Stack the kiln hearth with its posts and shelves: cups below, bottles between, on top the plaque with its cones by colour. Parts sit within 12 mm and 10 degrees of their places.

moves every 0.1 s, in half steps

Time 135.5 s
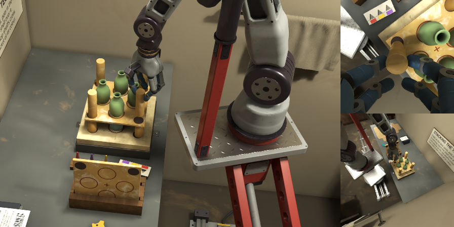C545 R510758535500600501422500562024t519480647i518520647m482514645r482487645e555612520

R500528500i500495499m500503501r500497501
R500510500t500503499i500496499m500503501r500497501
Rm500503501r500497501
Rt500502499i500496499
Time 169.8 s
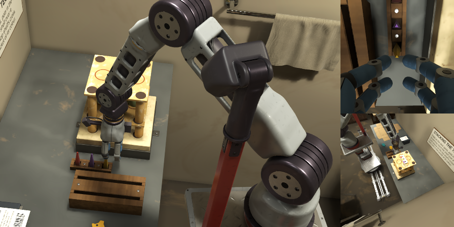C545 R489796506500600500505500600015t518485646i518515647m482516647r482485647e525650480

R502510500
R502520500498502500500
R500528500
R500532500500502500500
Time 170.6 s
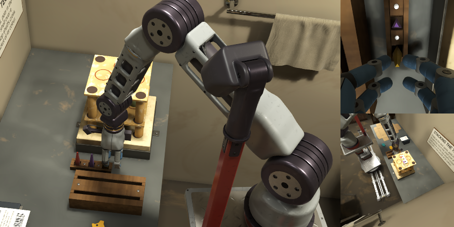C545 R489805505500600500507500600015t518485646i518515647m482516647r482485647e521657482

Rt500505500i500495500m500495500r500505500
R500500500500502500500i500495500m500494500r500505500
Rt500505500i500494500m500494500r500505500
Rt499500500i500499500m500494500r500505500
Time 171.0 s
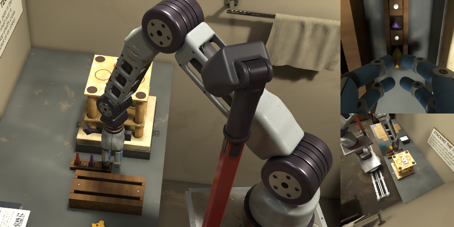C545 R489805505500600500507500600007t518488647i518512647m482511647r482489647e521657482

Rt500499500m500494500r500505500
R500500500t500501500i500497499m500498500
Rt500504499i500494498m500497498r500503498
hold
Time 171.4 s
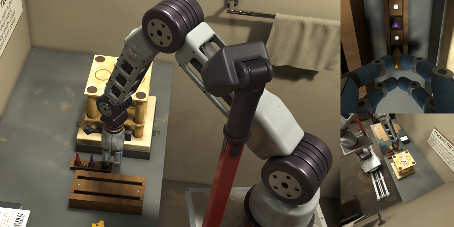C545 R489805505500600500507500600006t518489647i518511647m482507647r482493646e521657482

Rt500505498i500494498m500497498
R500498500
R500492500
R500476500
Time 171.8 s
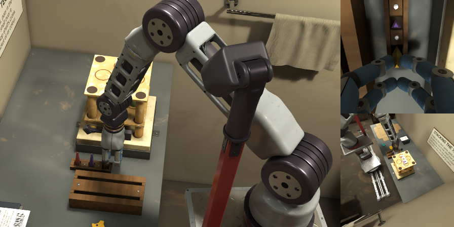C545 R489804505500600500507500600006t518489647i518511647m482506646r482493646e521656482

R500456500
R500426500
R500402500
R500386500
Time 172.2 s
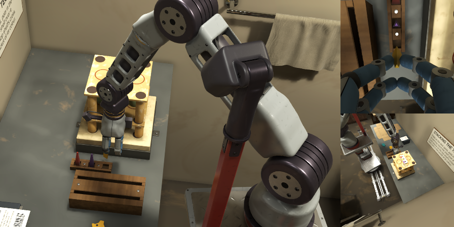C545 R489791505500600500507500600006t518489647i518511647m482506646r482493646e527646478

R500382500
R500380502
R501382506
R503384518
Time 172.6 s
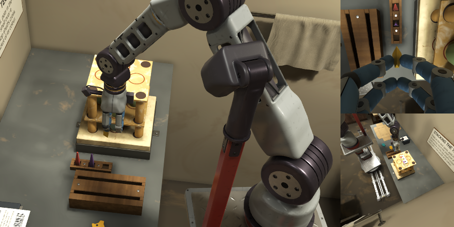C545 R489764506500600500507500600006t518489647i518511647m482506646r482493646e539631470

R504388532
R508398553
R509410574
R513428591
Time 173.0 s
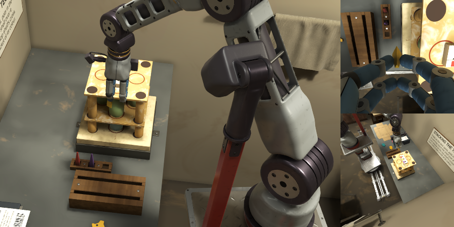C545 R491743518500600500507500600006t518489647i518511647m482506646r482493646e548624469

R514442601
R516456609
R514466611500498500500
R513488603
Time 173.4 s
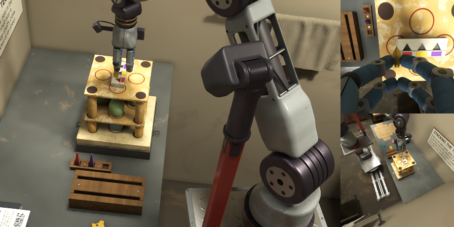C545 R494735540500600499507501600006t518489647i518511647m482506646r482493646e551627477

R512508587
R508528555
R503536528502500500500
R501526508
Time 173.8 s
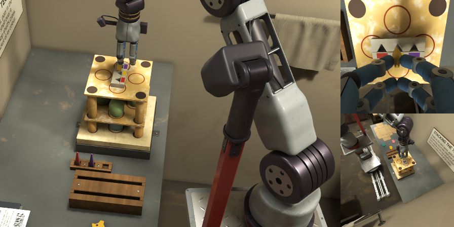C545 R495740550500600499506501600006t518489647i518511647m482506646r482493646e549634486

R500510502
hold
hold
R498506500502500500500
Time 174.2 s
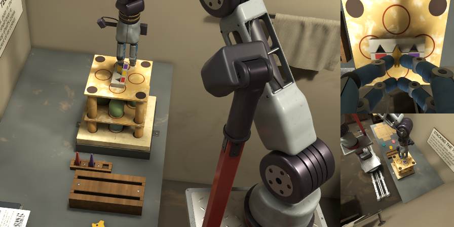C545 R495741550500600500506500600006t518489647i518511647m482506646r482493646e549634486

R496510501
R498514500
R500514500500502500500
R500514500
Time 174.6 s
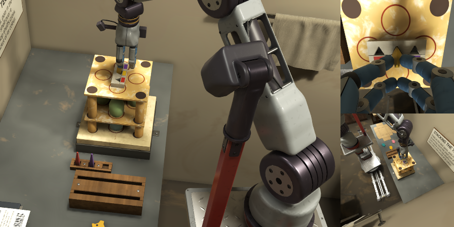C545 R495743550500600501507499600006t518489647i518511647m482506646r482493646e548635486

R500512500
hold
hold
hold
R500500500t500502499i500497499m500499499r500501499
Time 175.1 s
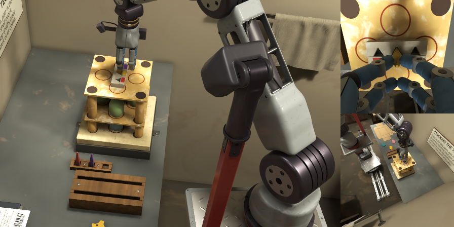C545 R495744550500600501507499600006t518489647i518511647m482506646r482493646e548635487

Rt500499500i500499500m500499500r500501500
Ri500501500m500501500r500499500
hold
Rt500499500i500501500m500501500r500499500
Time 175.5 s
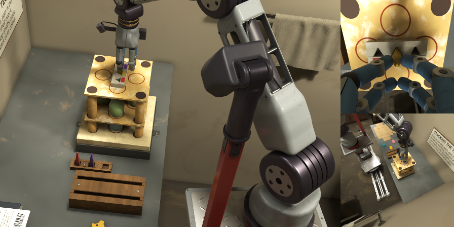C545 R495745550500600501507499600009t518488647i518512647m482507646r482492646e548635487

Ri500502500m500502500r500498500
Rt500496500i500505500m500505500r500495500
Ri500503499m500507500r500494500
Rt500498499m500506500
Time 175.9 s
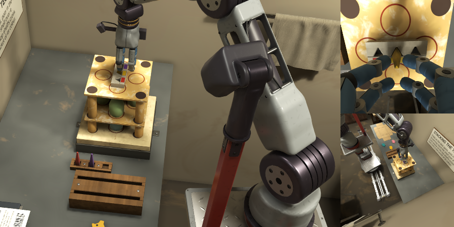C545 R495745550500600501507499600015t518484647i518516647m482511646r482488646e548635487

hold
R500490500t500501500
R500474500
R498460498500498500500r500499500
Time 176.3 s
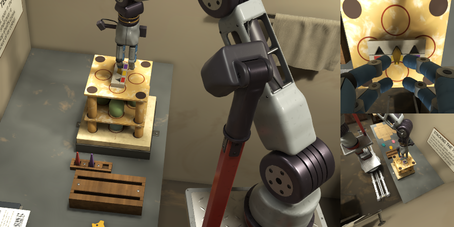C545 R495741550500600501507499600015t518485647i518516647m482515646r482485646e548634486

R497458494500494500500
R490466481500486498500
R483478464500474498500
R477492451500464500500
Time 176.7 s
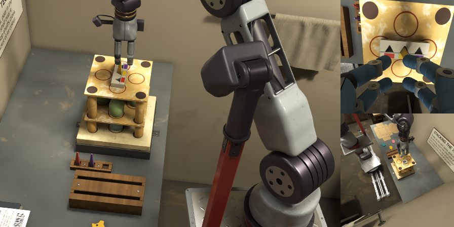C545 R493735547501600501497499600015t518485647i518516647m482515646r482485646e549631483

R476500449500462500500
R476506449500462500500
R475514450500462500500
R475520450498462500500
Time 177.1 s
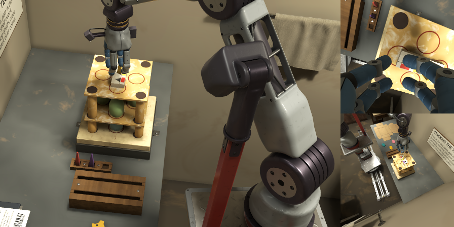C545 R487737535500600501467499595015t518485647i518516647m482515646r482485646e547629477

R475526450498462500500
R476532449500462500500
R476538449500462500500
R475544450500462500500
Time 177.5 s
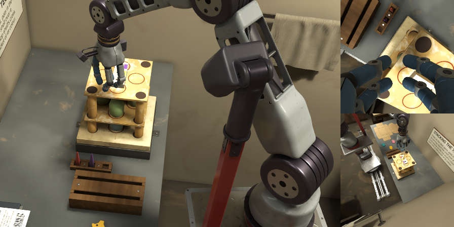C545 R482744525500600501443500582015t518485647i518516647m482515646r482485646e544629474

R475552450500462500500
R476560449500462500500
R477572451498462498500
R478586457498466500500
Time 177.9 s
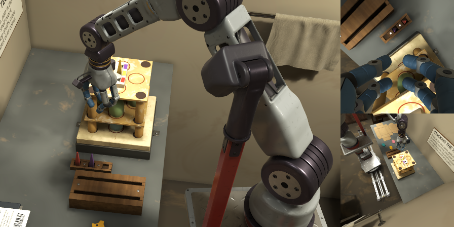C545 R477757515501600500423501564015t518485647i518516647m482515646r482484646e537633472

R481600465500474500500
R489606476500482500500
R493610483500488500500
R497608492
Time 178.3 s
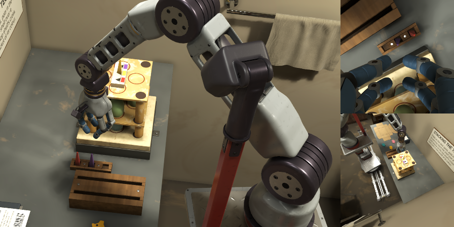C545 R475779510501600500416501555015t518485647i518516647m482515646r482484646e528643475

R499606496500498502500
R500590500
R500566500
R500538502500500500500
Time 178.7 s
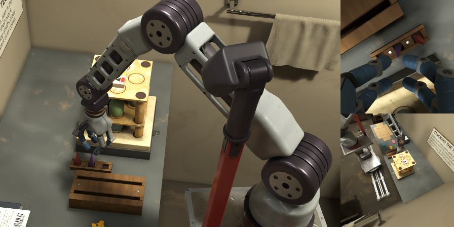C545 R475795510500600500416500554015t518485647i518516647m482515646r482484646e521655479

R500516500
hold
hold
hold
R500510500500502500500
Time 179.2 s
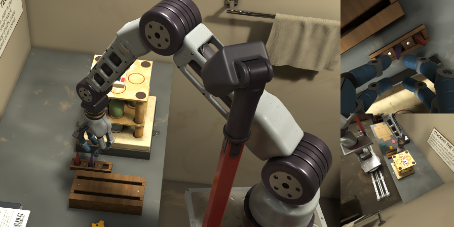C545 R475796510500600500416500554015t518485647i518516647m482515646r482484646e520656480

R500520502500504502500
R500528502
R500530500500502500500
R500530498
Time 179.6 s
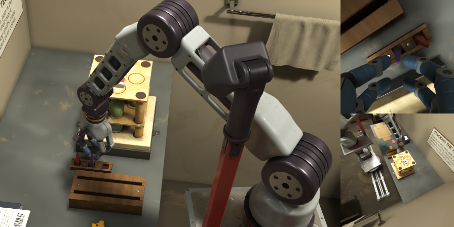C545 R475801510500600500417500556015t518485647i518516647m482515646r482484646e518660481

R500526500
hold
R500506500t500502500i500498500m500499500r500501500
Rt500505500i500495500m500496500r500504500
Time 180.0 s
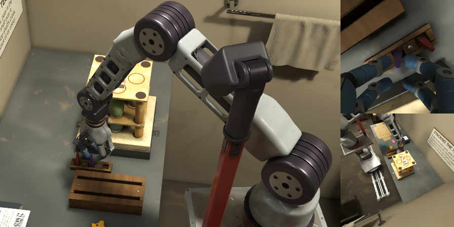C545 R475805510500600500417500556014t518485647i518515647m482515646r482485646e517662482

R500500500500502500500t500505500
Rt500505500i500495500m500496500r500504500
Rt500501500i500499500m500496501r500504501
Rm500496500r500504500
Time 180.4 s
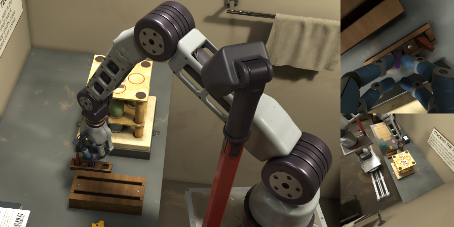C545 R475805510500600500418500557007t518489647i518512647m482510647r482489647e517662482

Ri500500499m500495500r500505500
Rm500495500r500506500
Rt500504498i500495498m500497498r500503498
Rm500498498r500502498
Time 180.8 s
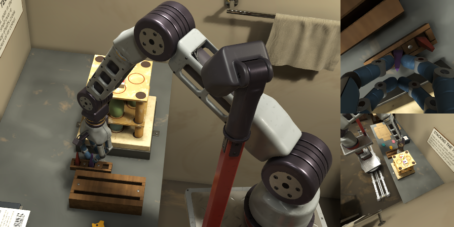C545 R475805510500600500418500557007t518490647i518513647m482507647r482493647e517662482

R500498500t500504499i500494499m500497498r500502498
R500492500
R500478500
R500460500
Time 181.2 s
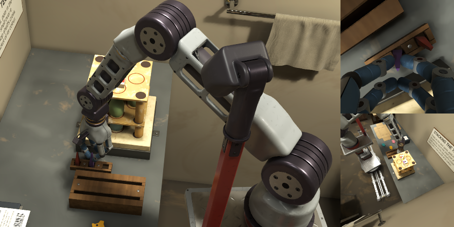C545 R475803510500600500418500557006t518490647i518512647m482506646r482493646e518661481

R500434500
R500412500
R500396500
R500390500
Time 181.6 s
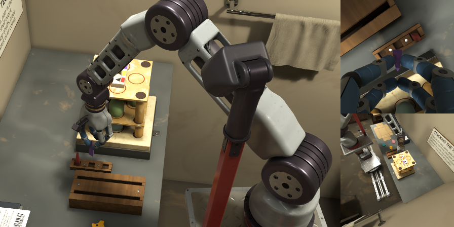C545 R475789510500600500418500557006t518490647i518512647m482506646r482493646e524649477

R500388500
R500388502
R504390511
R509394525
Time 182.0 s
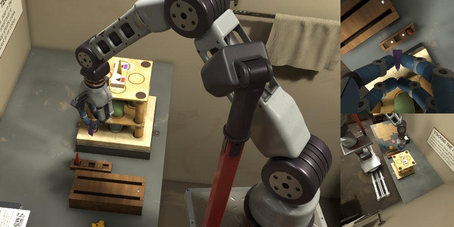C545 R475766510500600500418500557006t518490647i518512647m482506646r482493646e533636472

R515404546
R520414563
R526424577
R529430580
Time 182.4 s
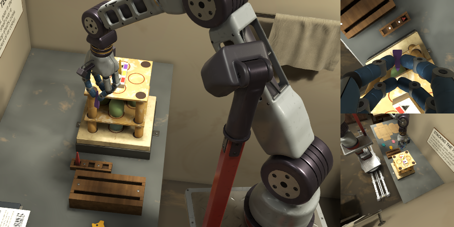C545 R479745522500600500418500557006t518490647i518512647m482506646r482493646e541631473

R530432584
R530432584500498500500
R528434584
R528434584
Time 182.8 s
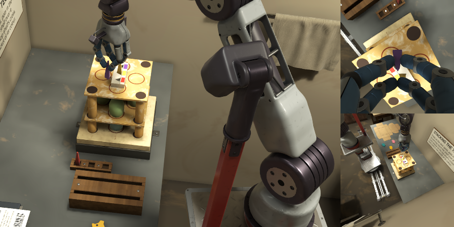C545 R485731539499600500417500556006t518490647i518512647m482506646r482493646e547630478

R530434584
R529436582
R526456573
R519484562
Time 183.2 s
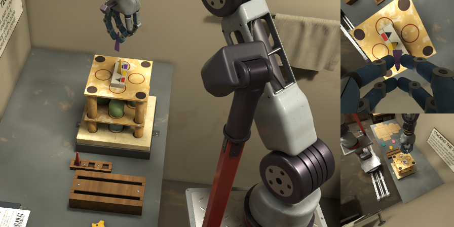C545 R491720554499600500417500556006t518490647i518512647m482506646r482493646e550633485

R514524542
R509556525
R504584511
R501592504
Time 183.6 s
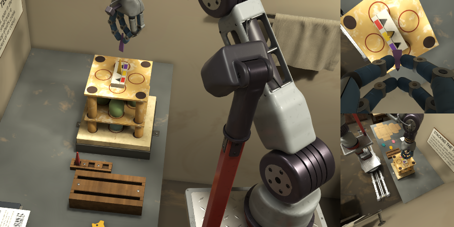C545 R493728562500600500417500556006t518490647i518512647m482506646r482493646e549638491

R498578500
R500554498
R500526498
hold
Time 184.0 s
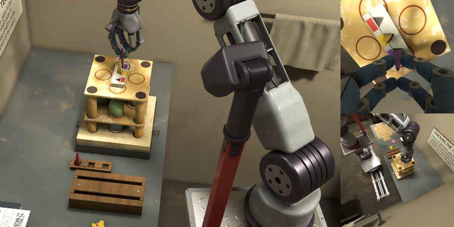C545 R493741562500600500417500556006t518490647i518512647m482506646r482493646e547641493

R500500500
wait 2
R500504500502498500500
R498508500504498499500
R498510498
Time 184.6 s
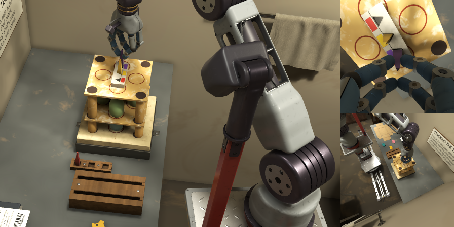C545 R493741562500600501417499555006t518490647i518512647m482506646r482493646e546641493

R500512500
R500514500
R500512500
R500508500
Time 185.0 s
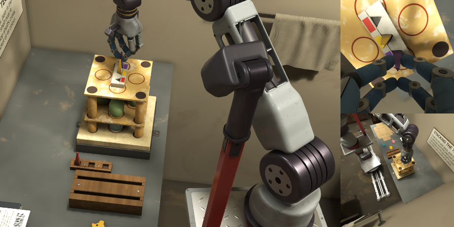C545 R493744562500600502417499555006t518490647i518512647m482506646r482493646e546642493

hold
hold
hold
Rt500503499i500496498m500498499
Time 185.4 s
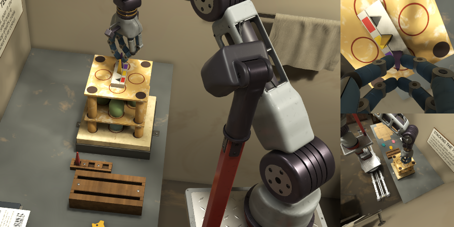C545 R493744562500600502417499555006t518490647i518512647m482506646r482493646e546642493

Rt500501500i500499500m500499500r500501500
Rt500499500i500501500m500501500r500499500
hold
Rt500499500i500501500m500501500r500499500
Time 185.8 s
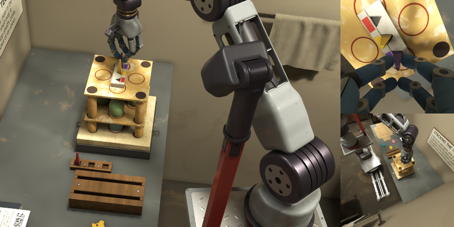C545 R493744562500600502417499555008t518489647i518513647m482507646r482492646e546642493

Rt500499500i500501500m500501500r500499500
Rt500497500i500503500m500503500r500497500
Rt500495499i500504499m500507500r500494500
Rt500497499i500502499r500494500
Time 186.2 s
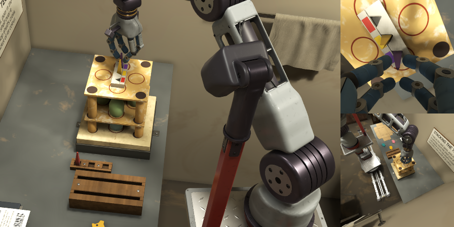C545 R493744562500600502417499555015t518485647i518516647m482512646r482488646e546642493

Rm500505500
R500496500
R500482500
R500464498500502500500
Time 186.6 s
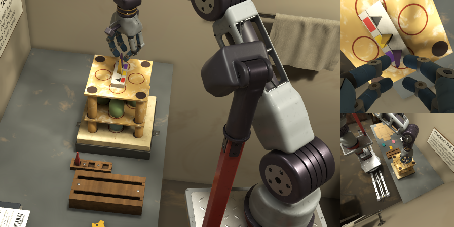C545 R493743562500600502417499555015t518484646i518516647m482515646r482485646e546642493

R497456494500506498500i500499500
R494458487500512498500
R487466476500524500500
R484474466500534502500
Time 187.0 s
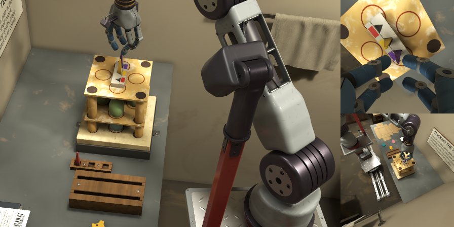C545 R492735559501600502422499562015t518484646i518515646m482515646r482485646e547638490

R479484461500540500500
R479488461500540500500
R479490461500540500500
R481490461498540500500
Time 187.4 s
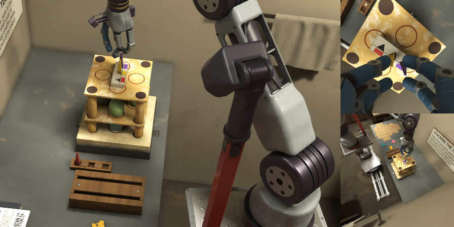C545 R487731551501600502445499584015t518484646i518515646m482515646r482485646e546635485

R481494461498540500500
R481498461500540500500
R478502459500540502500
R479506461500540502500
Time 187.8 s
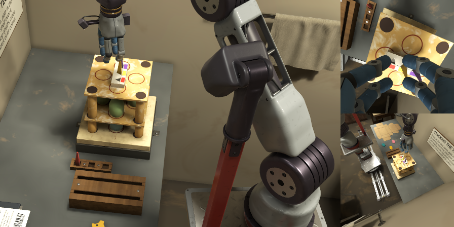C545 R483731542501600501471499596015t518484646i518515646m482515646r482485646e545633481

R479510461500540500500
R481516461500540500500
R481520461500540500500
R481522461500540502500
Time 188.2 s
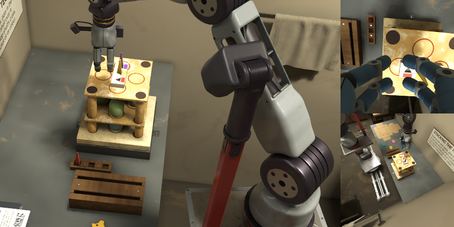C545 R479735535501600501499499600015t518484646i518515646m482515646r482485646e543632477

R481526461498540500500
R481530461498540500500
R479536461500540500500
R478538459500540502500
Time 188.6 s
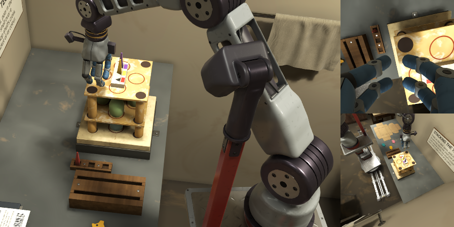C545 R475740527501600500524499597015t518484646i518515646m482515646r482485646e539633475

R481542461500540502500
R481546461500540500500
R481552461500540500500
R481556461500540500500
